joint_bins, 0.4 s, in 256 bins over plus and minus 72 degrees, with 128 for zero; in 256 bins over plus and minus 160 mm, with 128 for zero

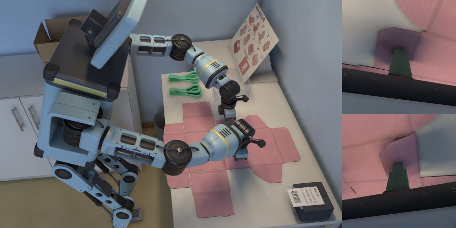R joints 92 11 -80 52 80 -76 32, 611 -74 37, -2 18 -98, 11 -98 -19, 0. L joints 101 20 -103 64 87 -69 53, 590 150 15, 1 -1 -100, 13 -99 1, 0. Torso joints 439. Base. Camera 429 -1000 1172, -7 72 -69, 100 4 -5

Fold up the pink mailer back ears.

126 126 127 125 125 130 128 1 131 142 128 140 128 127 125 1 128 128 128 128
